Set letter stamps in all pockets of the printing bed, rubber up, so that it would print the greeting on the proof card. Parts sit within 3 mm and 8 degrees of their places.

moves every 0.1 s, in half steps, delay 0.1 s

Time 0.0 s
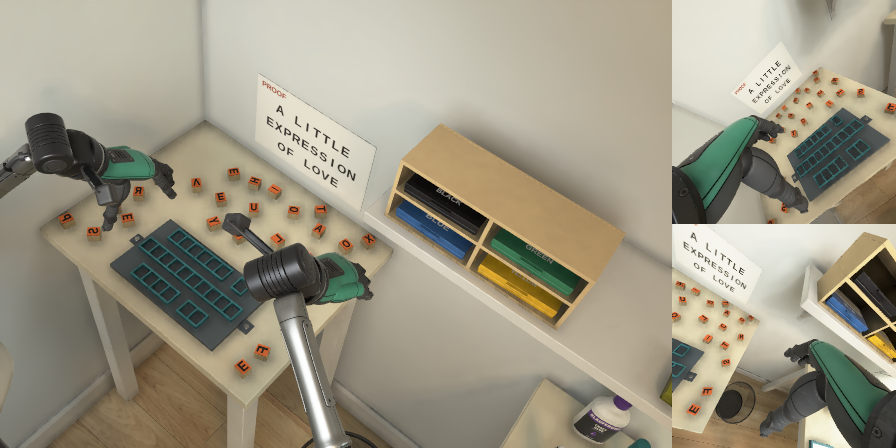C550 R517695371500600500570500571096t515488623i521606624m504606625r487607622l472604602e525675277 L443706418499600499429499429096t515512623i521394624m504394625r487393622l472396602e362710384

hold
Lm500502500
Li498500500m500519499r500511501l500502501
Li496500500m500544485r500542494l502524507
Li495500500m502555462r502564467l506554496
Lm502542456r503552448l507562468
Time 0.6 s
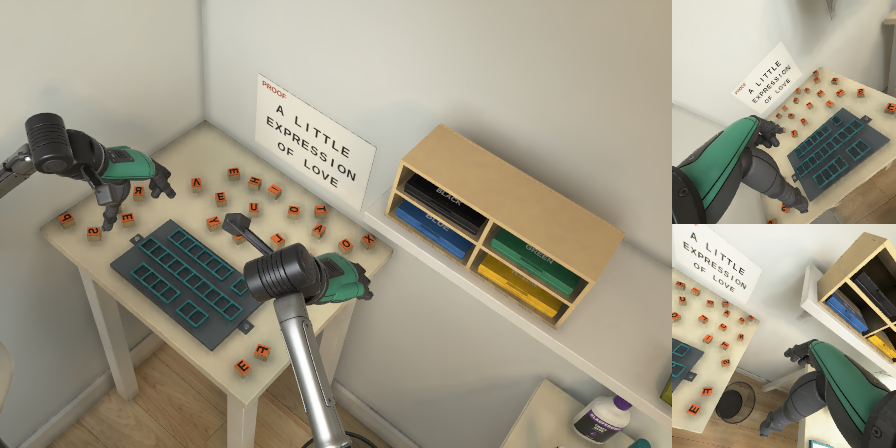C550 R517695371500600500570500571096t515488623i521606624m504606625r487607622l472604602e525675277 L443706418499600499429499429081t515512623i517394624m504438610r488436614l474422609e362710384

Li498500500m502519468r502525456l504538454
Ll502512462
Lm500501494r500500495l500500484
Lm500500496r500499495l501500494
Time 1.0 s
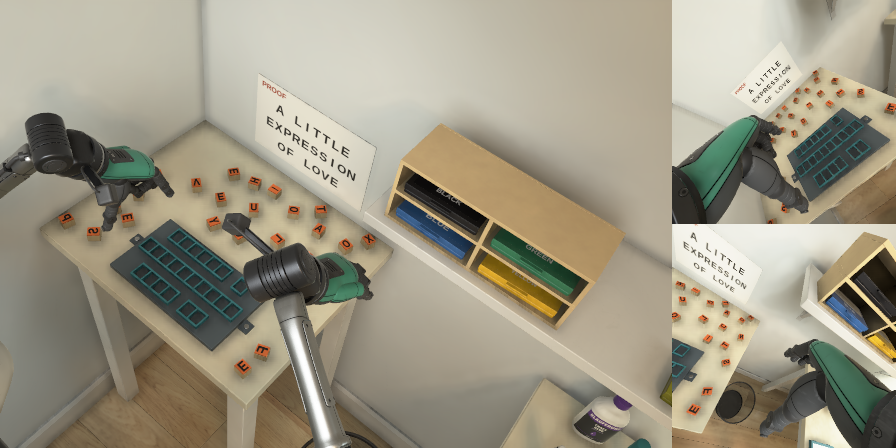C550 R517695371500600500570500571096t515488623i521606624m504606625r487607622l472604602e525675277 L443706418499600499429499429071t515512623i516395624m506457578r490461570l479461562e362710384

Ll500500498 B503498496
Lm500500498 B509493484
L503500499 B518485469
B526478455
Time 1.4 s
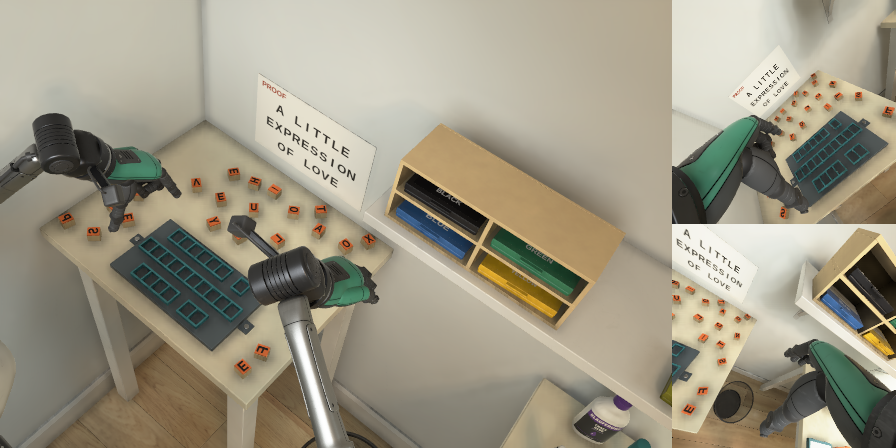C550 R520694369501600500572500569096t515488623i521606624m504606625r487607622l472604602e526675276 L448706417500600499427500431072t515512623i516395624m506457575r490460567l478461560e365710386

B532473446
B534472442
B532473444
B528476450
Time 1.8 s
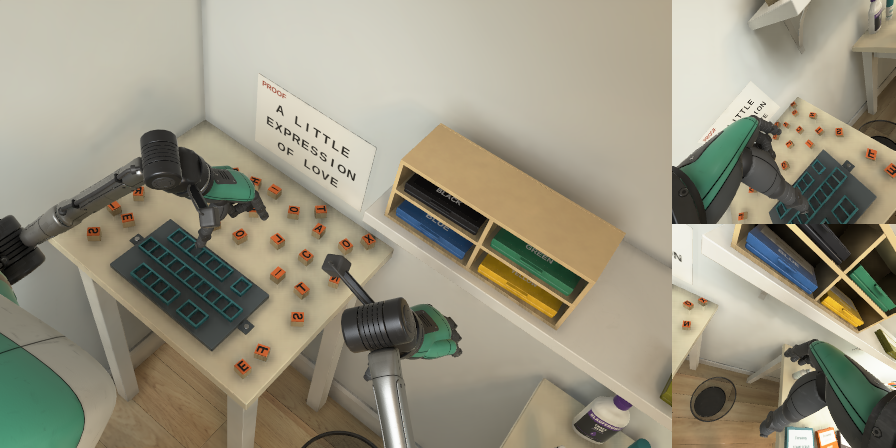C550 R555695350500600500583500556096t515488623i521606624m504606625r487607622l472604602e543675255 L492706410499600500417499445072t515512623i516395624m506457574r490460566l478461560e405710393

R491494499 B522481461
B513489476
hold
hold
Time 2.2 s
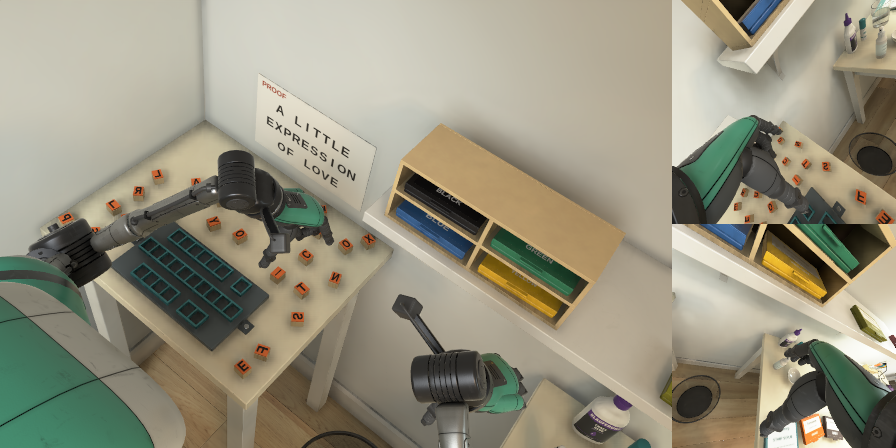C550 R568695338499600500587500549096t515488623i521606624m504606625r487607622l472604602e548675246 L510706403498600500413499451072t515512623i516394624m506457574r490460566l478461560e421710394

hold
hold
hold
hold
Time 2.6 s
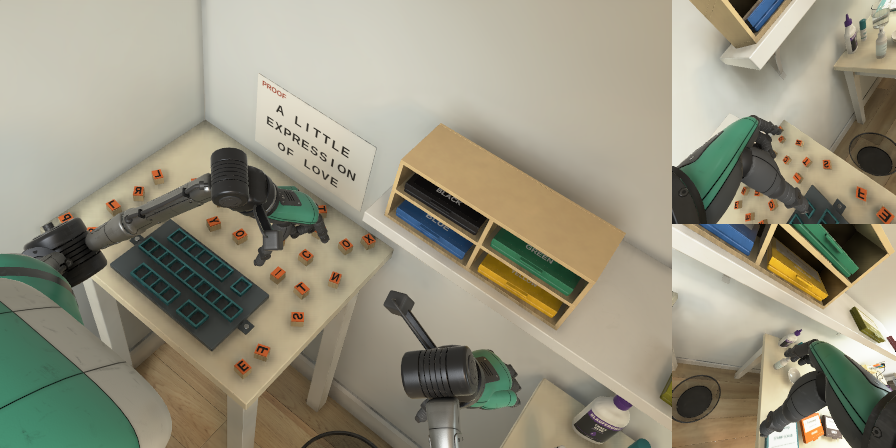C550 R566694339500600500587500549096t515488623i521606624m504606625r487607622l472604602e548675246 L508706404499600500413499451072t515512623i516394624m506457574r490460566l478461560e420710394

hold
hold
hold
hold
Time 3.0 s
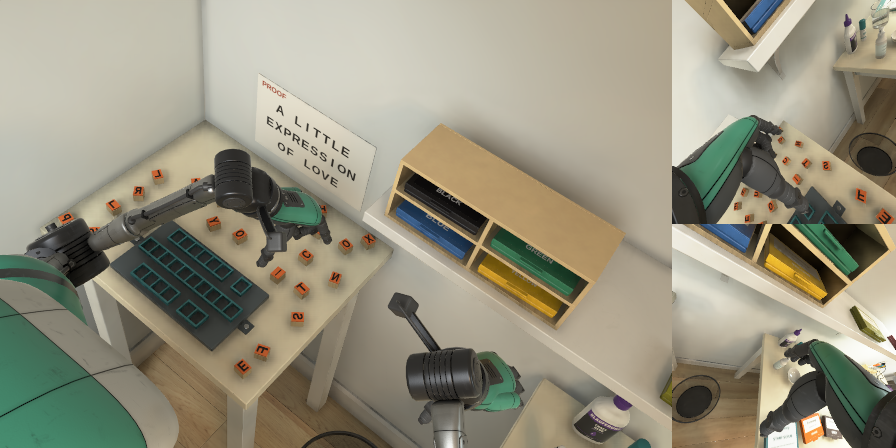C550 R566694339500600500587500549096t515488623i521606624m504606625r487607622l472604602e548674246 L508706404499600500413499451072t515512623i516394624m506457574r490460566l478461560e421710394

L500508507500498500500t500498500i500501500
L497518519500496500500t500493502i500507502
L493536539500494500500t500488501i500511501
L491552557500490500500t500485501i500515501
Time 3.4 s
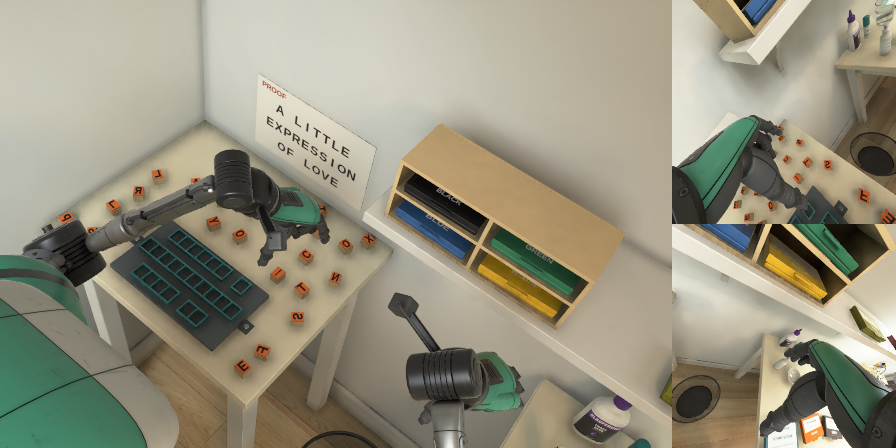C550 R566695339500600500587500549096t515488623i521606624m504606625r487607622l472604602e548675246 L508708406499600500414499450066t515508624i516399625m506457574r490460566l478461560e419710394

L488568571500486500500i499512500
L487576580501486498500t500490500i500512500
L486580585501484498500t500489500i500512500
L486580585501484498500t500488500i500512500
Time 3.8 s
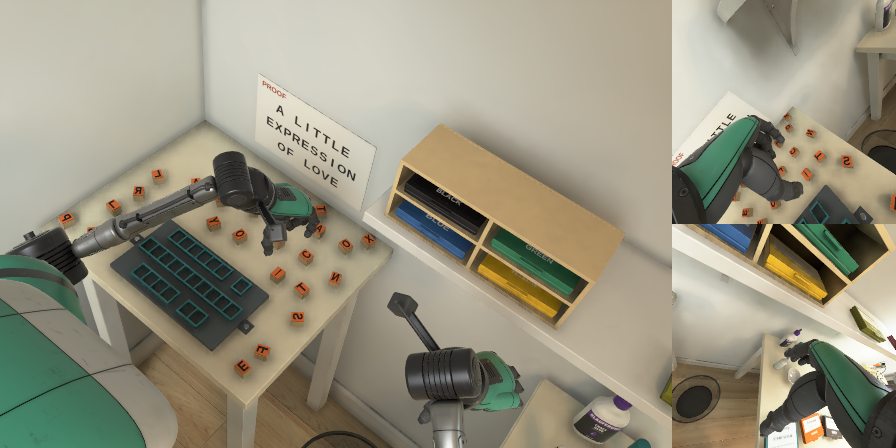C550 R566695339500600500587500549096t515488623i521606624m504606625r487607622l472604602e548675246 L505725424500600499419499441039t515491625i515418625m506457574r490460566l478461560e412713390

L485582586503484499500t500490500i500511500
L486586585502484501500t500491500i500505500
L487586576500486500500t500501500i500501500
L490582565501488498500t501493498i501511498m500500499r500500498l501499499
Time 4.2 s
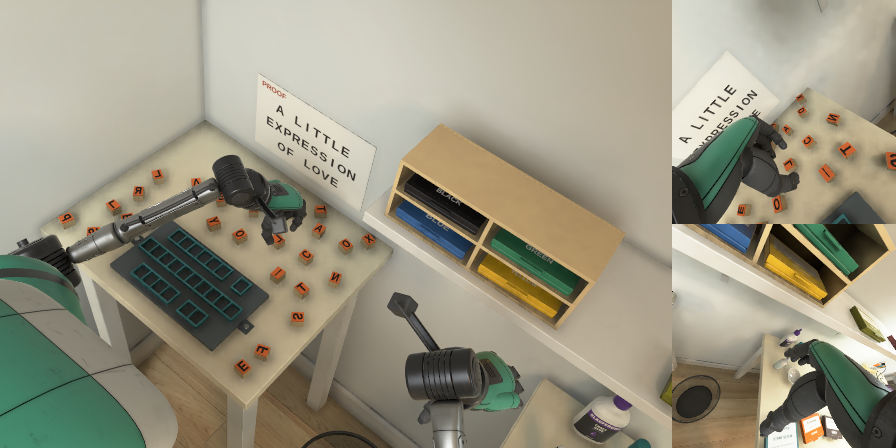C550 R566695339500600500587500549096t515488623i521606624m504606625r487607622l472604602e548675246 L502740439499600499426499433024t515481625i515427626m506457574r490460566l478461560e410714388

L493566546503492499500t500499500i500503500m500499500r500500499l501500500
L498548528503494499500t500493499i500505499
L500524514t501483496i502514496m500500498r500499498l500500498
L499508504t500499500i499500500m500500501r500500501l500500501
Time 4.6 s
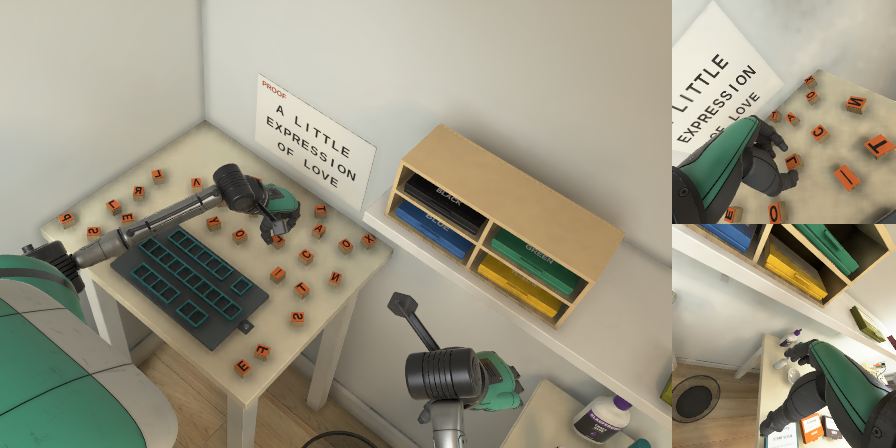C550 R566695339500600500587500549096t515488623i521606624m504606625r487607622l472604602e548675246 L501753448500600500429499429013t516473623i516435624m506456573r490460565l479461559e412716387

Li499494501m500500501r500500501l500500501
Lt499509502l500500501
hold
hold
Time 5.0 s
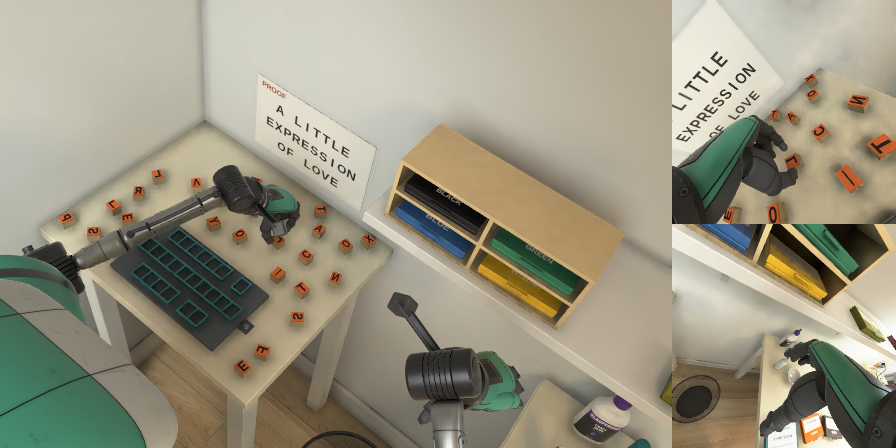C550 R566695339500600500587500549096t515488623i521606624m504606625r487607622l472604602e548674246 L501753448500600500429500429019t515477624i515430625m506456574r490460566l479461560e412716387

L500506500t500494500i500503500
L500512500t500495500
L500518500t500495500
L500516500t500496500i500503500
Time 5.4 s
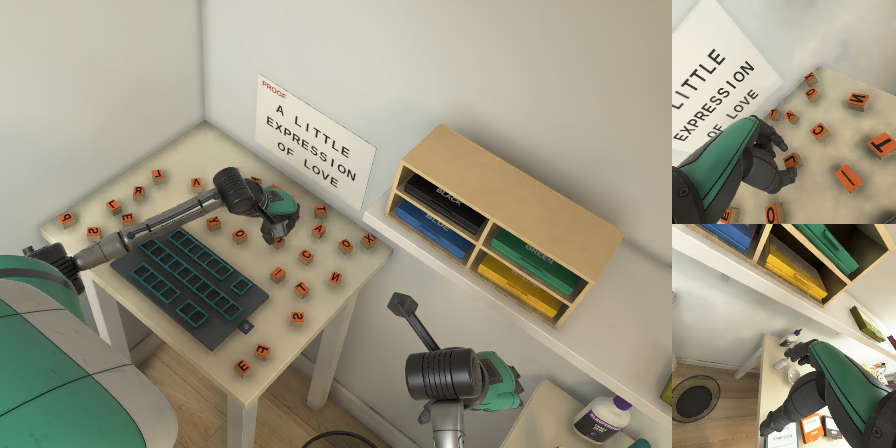C550 R566695339500600500587500549096t515488623i521606624m504606625r487607622l472604602e548674246 L501756448500600500429500429013t515472624i516432625m506456574r490460566l478461560e412717386

L500514500i500503500
L500508500t500497500i500503500
Lt500497500i500504500
Lt500497500
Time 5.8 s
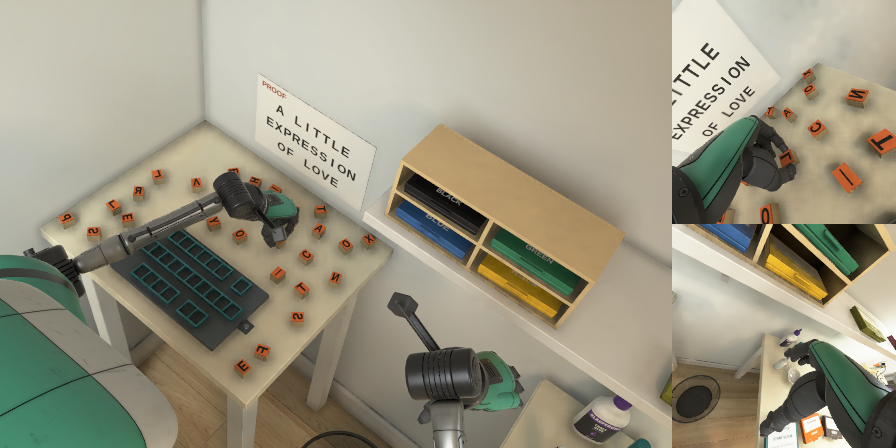C550 R566695339500600500587500549096t515488623i521606624m504606625r487607622l472604602e548675246 L501758448500600500429500429008t515469624i516435625m506456574r490460566l478461560e412717386

Lt500496500i500504500
Lt500496499i500504499m500500499r500500499
L498494499t501491497i501509497m500500497r500500497l501500498
L498486499t501487495i502513495
L500476500501500498500i502512496m500500497r500500497l501499497
L500468500501502498500t501486496i502513496m500500497r500500497
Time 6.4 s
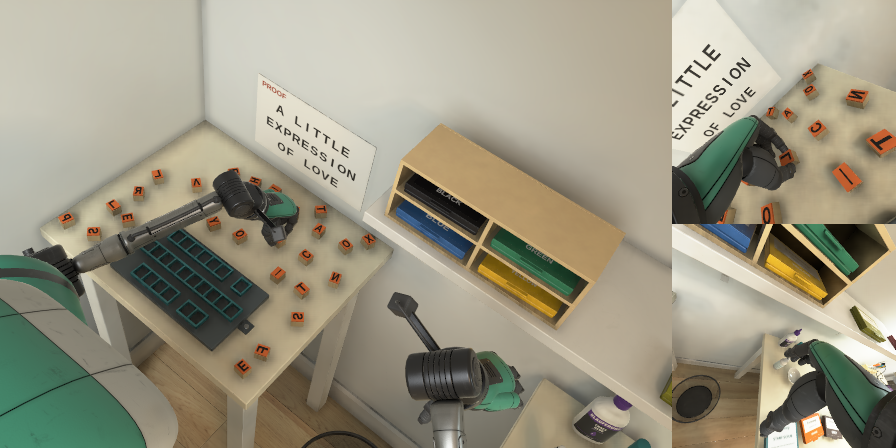C550 R566695339500600500587500549096t515488623i521606624m504606625r487607622l472604602e548675246 L501756448500600500429500429005t515467624i516437625m506456572r490460564l479461558e412717386

L494464494500510500500m500500497l501500498
L485464487500522500500t501487496m500500497r500500497l500500498
L471470475500544500500
L460476463499566502500m500500497r500499497l500500498
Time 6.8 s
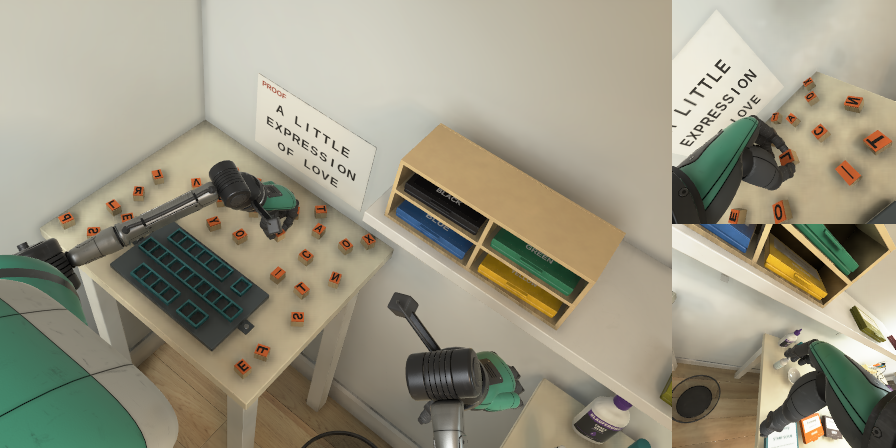C550 R566695339500600500587500549096t515488623i521606624m504606625r487607622l472604602e548675246 L499749446500600501422501437005t515467624i516437625m506456568r490460560l479460555e407714388

L449486454499584502500
L442494446500594500500m500500497r500499497l500499498e448474501
L439500444500600500500e463480501
L440502445500600500500m500499497r500499498l500499498e477480506
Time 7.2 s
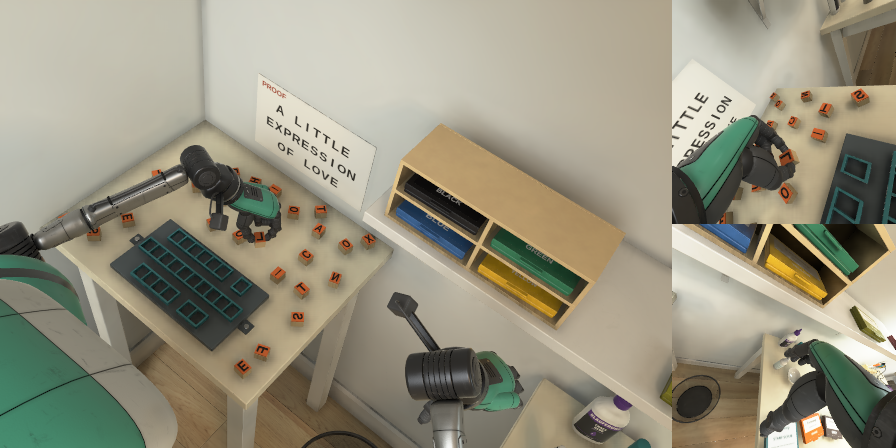C550 R566694339500600500587500549096t515488623i521606624m504606625r487607622l472604602e548675246 L488746436500600501400500492005t515467624i516437625m506456565r490459558l478460553e396708389

L444506450499592502500e489482509
L451508458499580502500
L464518468497558501500r499498499l500499499
L477526480497536501500
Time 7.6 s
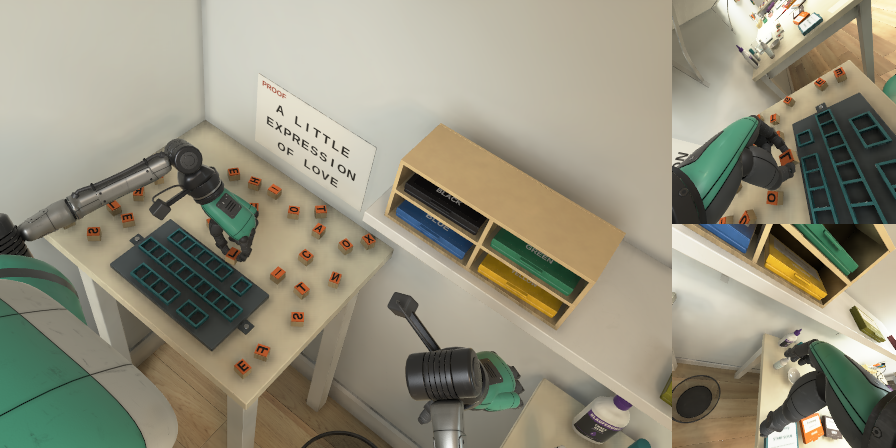C550 R566694339500600500587500549096t515488623i521606624m504606625r487607622l472604602e548674246 L478747427500600501414500551006t515467624i516437625m506455563r490458556l478459551e394705390

L490520490499518502500
hold
L498500499
hold
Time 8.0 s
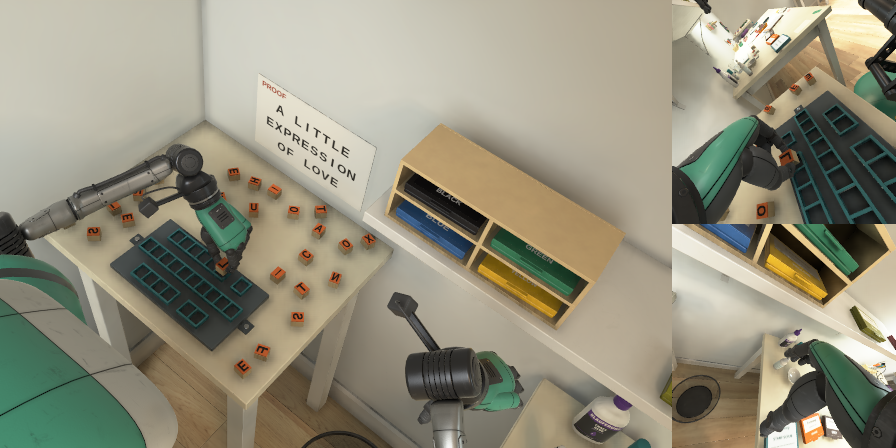C550 R566695339500600500587500549096t515488623i521606624m504606625r487607622l472604602e548674246 L476751425500600501421500561006t515467624i516437625m506455563r490457555l478458551e394705390

hold
L499504502497498501500
L498508503496496499500
L496512502
L497512501
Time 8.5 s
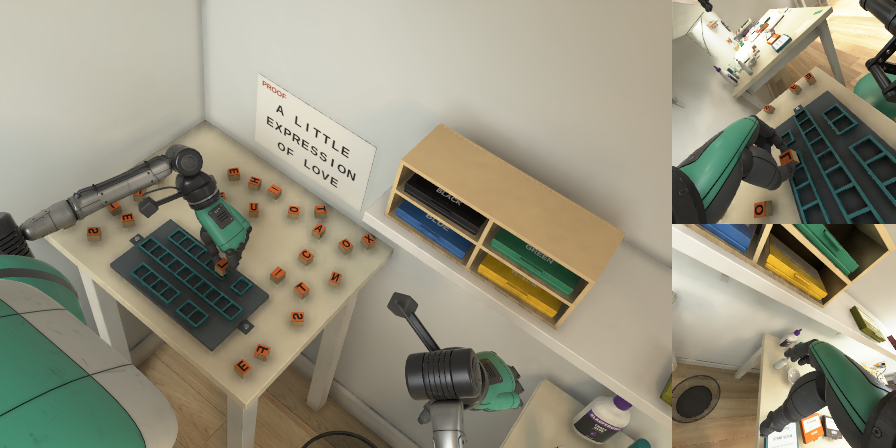C550 R566695339500600500587500549096t515488623i521606624m504606625r487607622l472604602e548674246 L475752425500600499419501559006t515467624i516437625m506455563r490457555l478458551e394706390

L500512500
L500510500
L500506500
hold
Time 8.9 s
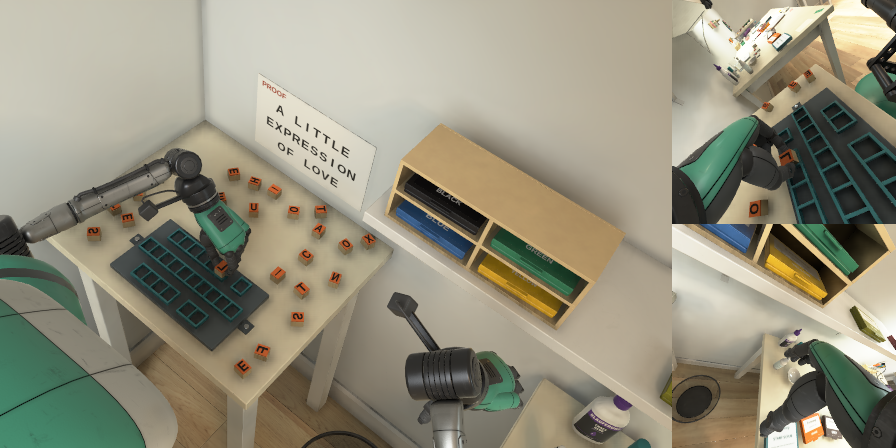C550 R566695339500600500587500549096t515488623i521606624m504606625r487607622l472604602e548674246 L475754425500600499419501559006t515467624i516437625m506455563r490457555l478458551e395707390

hold
L500500500t501489497i501511497
L500502500t500495499i500505499
Lt500501500i500499500
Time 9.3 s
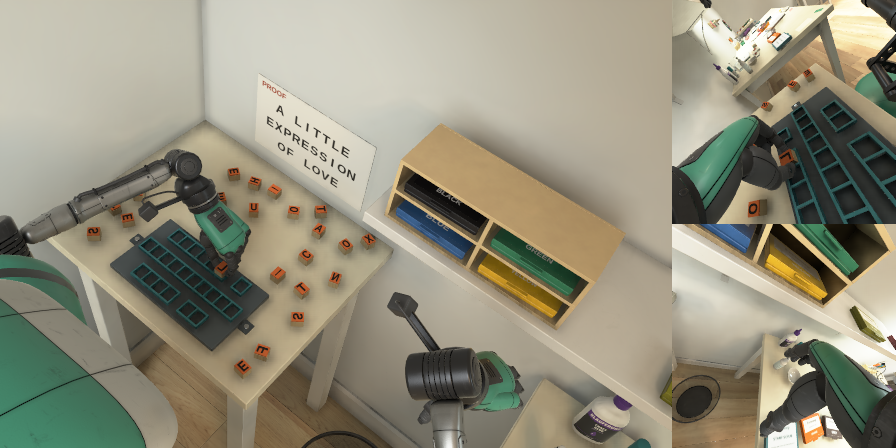C550 R566695339500600500587500549096t515488623i521606624m504606625r487607622l472604602e548674246 L475754426500600499419501559006t515467624i515436625m506455563r490457555l478458551e395707390

L500500500t500501500
L500494500t500502500i500498500
L500488500t500502500i500498500
L498478499t500505500i500496500m500500501
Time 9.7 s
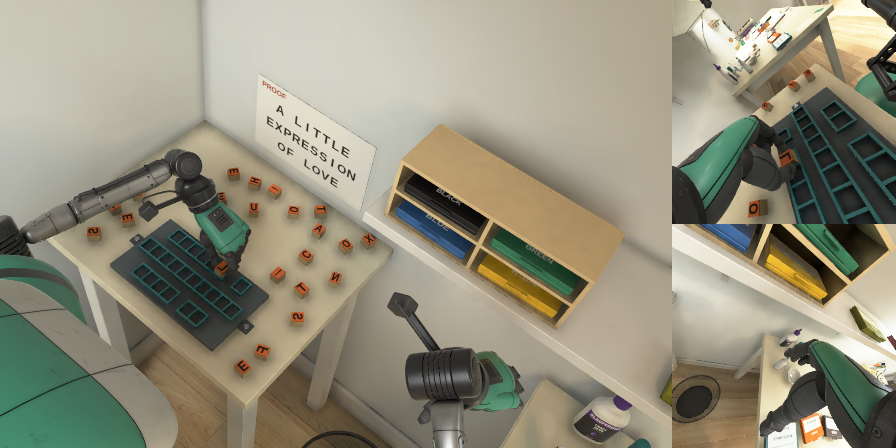C550 R566695339500600500587500549096t515488623i521606624m504606625r487607622l472604602e548674246 L475753426500600499419501559010t515469624i516434625m506455563r490457555l478458551e395706390

L499472497t500509500i500493500m500501505r500501502l500501501
L503472488i500495500m500502507r500502506l501502505
L509478472500502500500m500502508r500502505l501502504
L517488446500504500500m500500506r500502507l501502506
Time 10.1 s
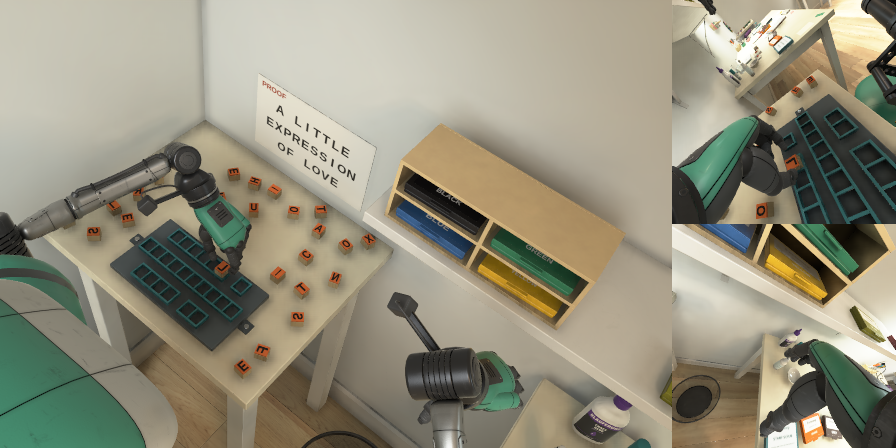C550 R566695339500600500587500549096t515488623i521606624m504606625r487607622l472604602e548674246 L476749424500600499419501559020t515477624i516428625m506457568r490459559l478460553e394705390

L524494422500506500500t500501500m500499504
L530498399500506500500m500499503r500500504l500500504
L534498385500508500500r500500502l500500502
L537502380500508500500
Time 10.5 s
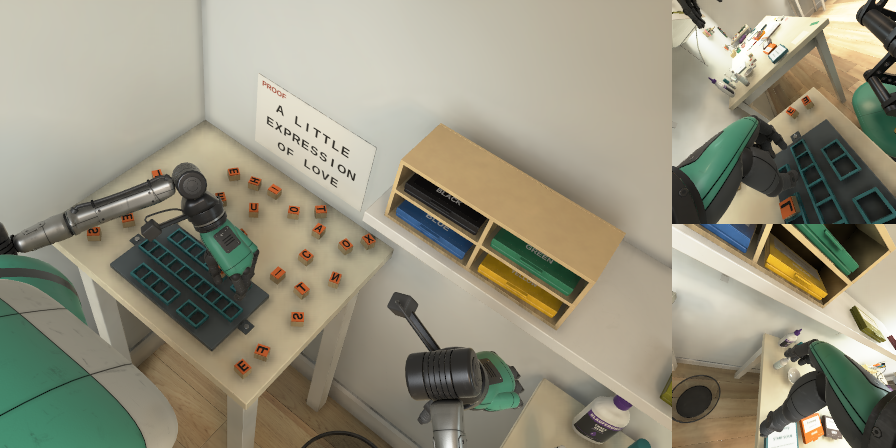C550 R566695339500600500587500549096t515488623i521606624m504606625r487607622l472604602e548674246 L482748404500600499423500563021t515478624i516428625m506456574r490460565l478461559e391708386

L536508382500508500500r500500501
L534512393500508500500
L528516408500506500500
L519520433498504499500
